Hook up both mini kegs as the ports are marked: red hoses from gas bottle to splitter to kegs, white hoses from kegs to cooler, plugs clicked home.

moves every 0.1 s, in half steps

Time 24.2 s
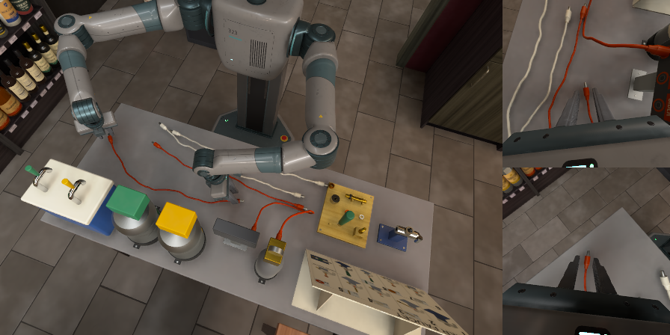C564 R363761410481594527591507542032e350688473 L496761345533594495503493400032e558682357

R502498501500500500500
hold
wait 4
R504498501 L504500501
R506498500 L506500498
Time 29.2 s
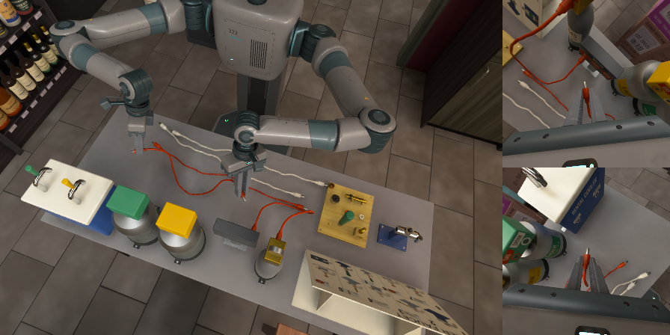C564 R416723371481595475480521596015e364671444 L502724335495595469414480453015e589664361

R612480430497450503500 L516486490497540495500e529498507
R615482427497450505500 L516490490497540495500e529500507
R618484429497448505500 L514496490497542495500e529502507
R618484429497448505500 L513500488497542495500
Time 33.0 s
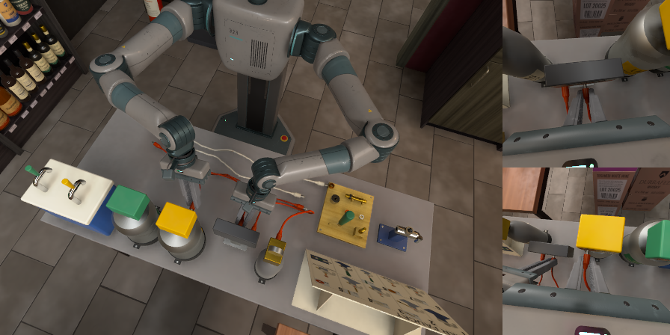C564 R466717322506593464407518531015e404670408 L502745317476594475406484531015e598679362

R486498462492502502500 L486498462492500502500
R485498459490502503500 L484498457490500503500
R482498455488502503500 L482498455489498505500
R485498460 L485498459
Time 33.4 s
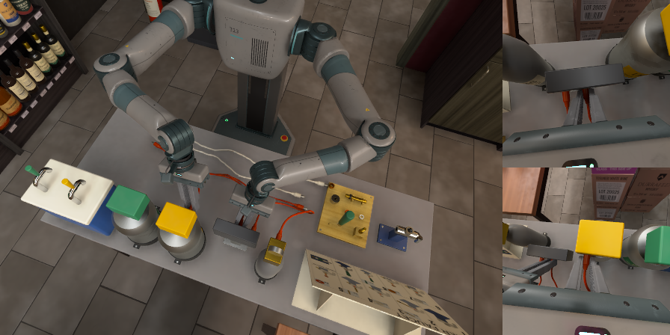C564 R465717320505593463407518531016e406670407 L501745314476594474406485532015e596679361

hold
L487496466
hold
L487496466489498505500
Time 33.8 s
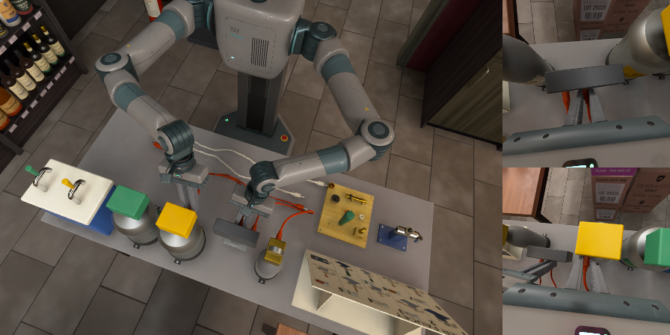C564 R464717319505593463407518532015e407670407 L501745314476594474406485532015e595680361

hold
hold
R496498493496500499500 L495498489496500501500
R500498508500500500500 L500498508500500500500
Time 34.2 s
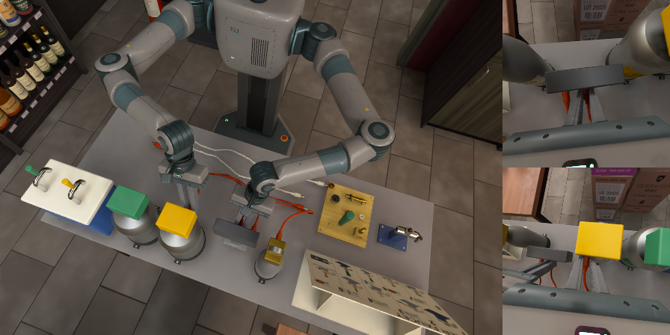C564 R464717319505593463407518532015e407670407 L501745314476594474406485532015e595680361

R501498510502500499500 L501498510
L500498508500500500500
R500498506500500500500
hold
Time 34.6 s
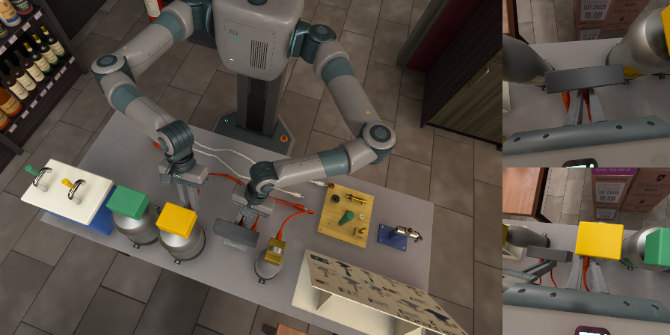C564 R464717319505593463407517532015e405669407 L501745314476594474406485532015e597679361

hold
R500498506500500500517 L499498504500500500517
hold
hold
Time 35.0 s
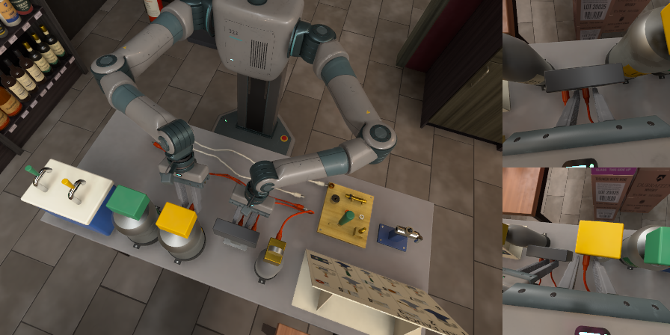C564 R465717320505593463407517532032e405669407 L501745315476594474406485532032e597679361

hold
R499494502 L499494504
R501472510500502500500 L500476508
R502448522499504498500 L504452515
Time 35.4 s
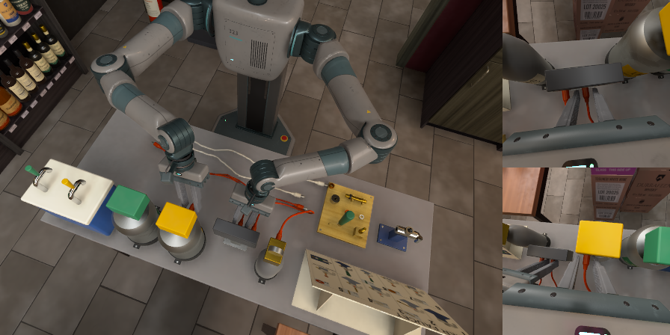C564 R465715320505593463407517532032e405669407 L501744315476594474406485531032e597679361

R497440544499518496500 L516428527499490498500
R489450565501532496500 L529416538499478498500
R479470576502542493500 L538420541500468500500
R469488579502548493500 L546430541500460500500e529454515
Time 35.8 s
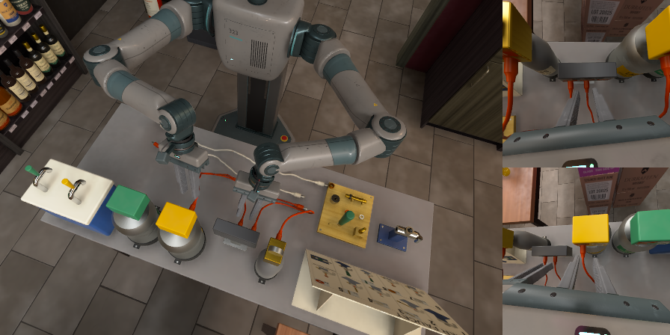C564 R463708330501593463414520547032e401663410 L506731320480594471403485520032e600672363

R463500576502548493500 L552446538502458499500
R457508578502550493500 L557454536502456499500
R453516579504550493500 L561464535502456499500
R449522580504550493500 L563470535502456499500
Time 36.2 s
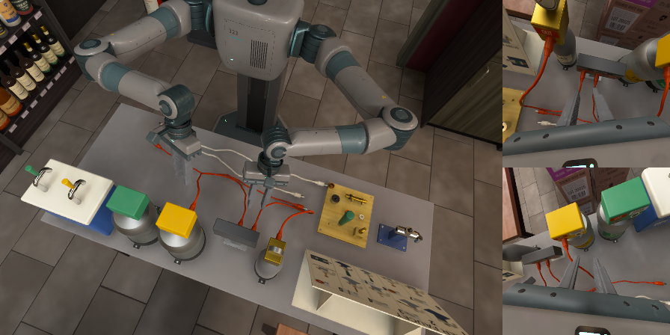C564 R457709340496593464429522566032e394663415 L514725325486594468401485499032e606666366

R443528582505550495500 L565478532502456499500
R439534581503550495500e450512536 L566484530502456499500
R433540582503550497500e448514539 L568488529502456499500
R429546581503550495500e449518541 L572492530502456501500
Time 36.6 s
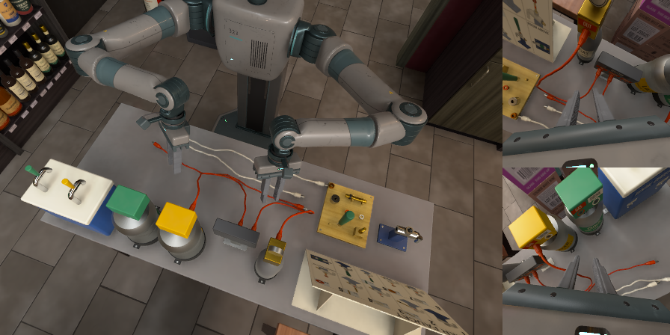C564 R446715354488594468454523586032e385664421 L526722330495594467405485472032e612664368

R425550584505550497500 L572496530502456501500
R425552584505550497500 L574502530502456501500
R425554584505550497500 L576506527502456501500
R424554585503550497500 L576510527502456501500
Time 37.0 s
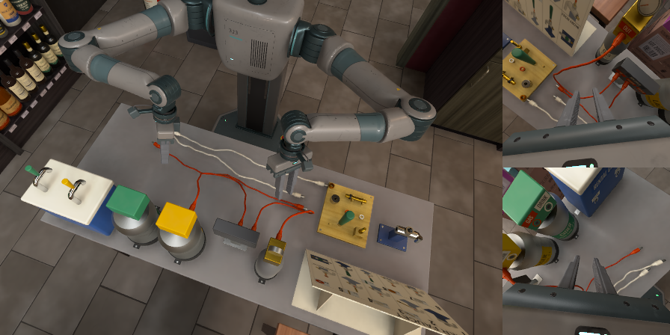C564 R436723366483595474476522595032e376668429 L536722334501594467413484452032e619665372

R424554585503550497500 L576514527502456501500
R424554585503550497500 L574520528504456499500
R427556584505550497500 L571528526504456499500
R431558583505550497500 L569538525504456499492
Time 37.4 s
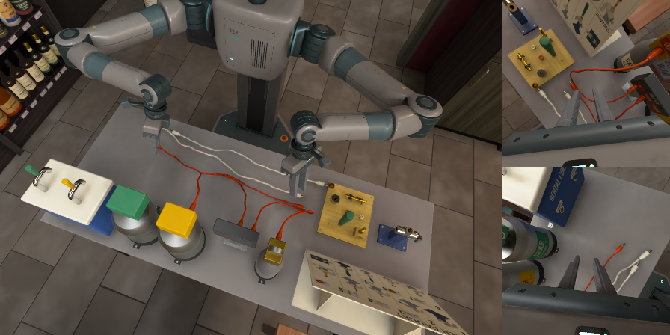C564 R422733380478596482507520598032e367674438 L549726339509595470430485430032e626667376

R437562581508550498500 L564552522503456497500e522518513
R447566579509550502500e470528541 L559566519503456495500
R458570576511550503500e484510525 L546584517502458493500
R470574572514548505500e491510513 L537602513504460491500
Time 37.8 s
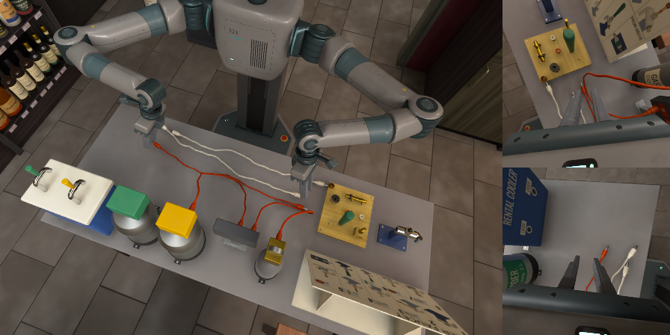C564 R414743391474596491531517594032e362679446 L558735341517595474446487417024e629670378

R481578569516548506500e501518498 L523614510506466490500
R491580565519544507500e507532486 L512616505504472491500
R498574554519538507500e515524477 L503602505504480491500
R505558542514530507500e514510475 L501580504502484493500
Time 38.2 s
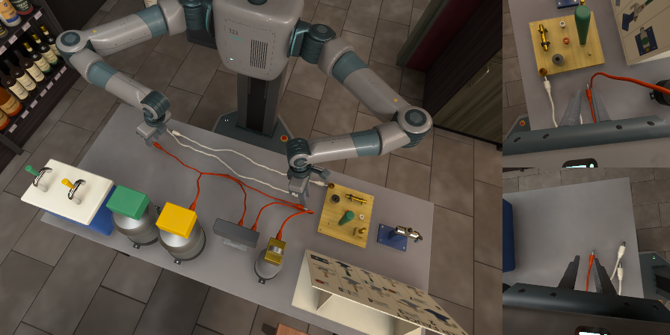C564 R412757402470595509555509583032e362682445 L561756342527595481462492408024e625678374

R508538529509520504500e513498480 L499550504
R505518517 L501526504
R502506508
hold
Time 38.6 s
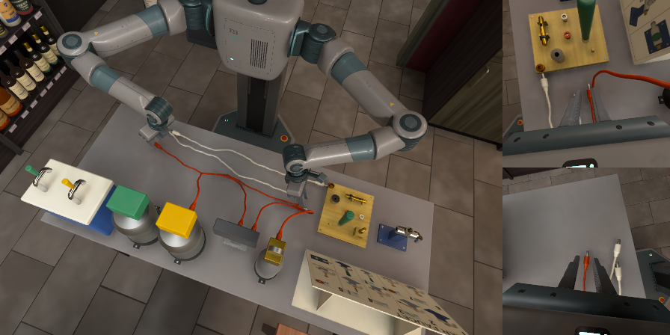C564 R413761405470594514560507580032e364682443 L561761343528594482465493407024e623681373

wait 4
R502500499
hold
hold
R501498502
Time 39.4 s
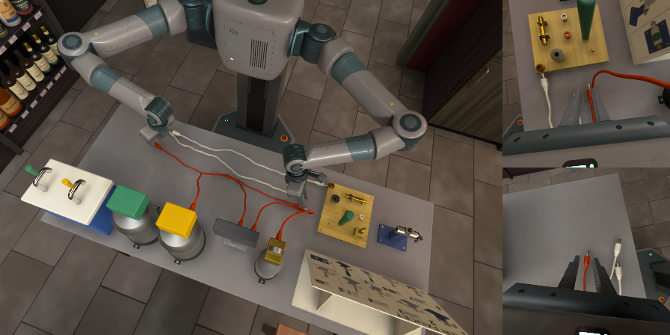C564 R413761404470594514560507580032e364682442 L561761343528594482464493407024e623681373

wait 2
R501502502 L517504495503500497500
R501506502 L536512486505500497500
R501510502 L549524483507500496500
R501512502 L552534484
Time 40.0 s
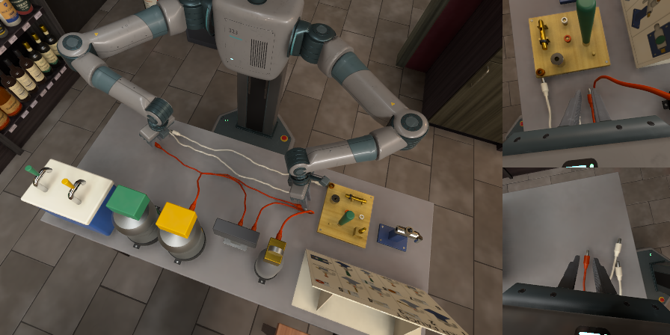C564 R413762404470594514560507580032e364682442 L565762341529594485464496407024e625681374

R501514502500498500500 L539538490504500499500
R501516502 L523538494
R501516502 L506528490
R501514502 L491516484
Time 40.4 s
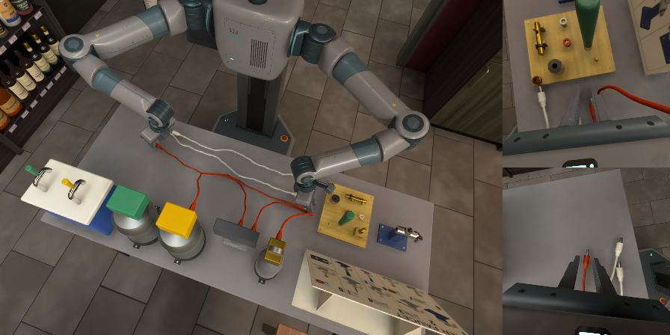C564 R413764404470594514559507580032e364684442 L570769339530594487464498407024e627684376

R499514502 L477506490
R499512502 L466500499
R499510502 L458498511
R501510502 L455498518
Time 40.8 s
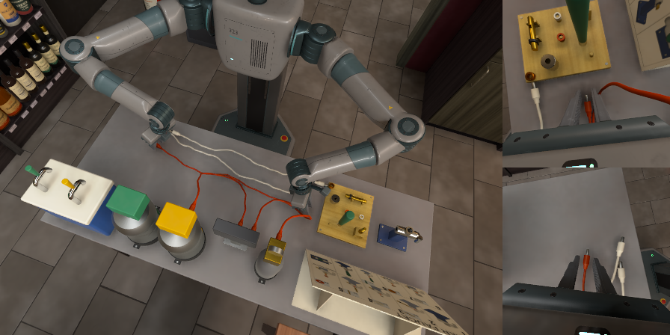C564 R413766404470594514559507580032e364685442 L566770338530594486464498407024e624685373

R501512502 L458498520
R501516502 L463498516
L474498511
R501508502 L484498509
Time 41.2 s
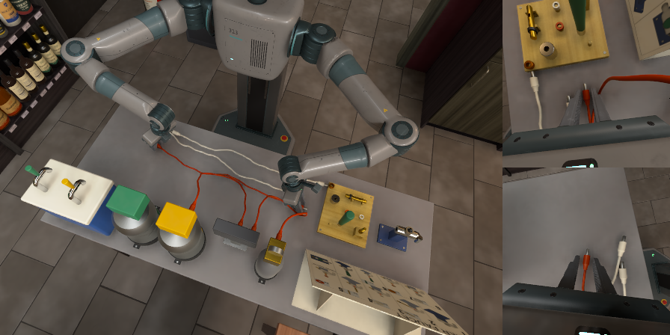C564 R413769404470594514559507580032e365687442 L560770340530594486464498407024e619686370

R501502502500500500500
hold
hold
R501500502500500500468 L500498500500500500476
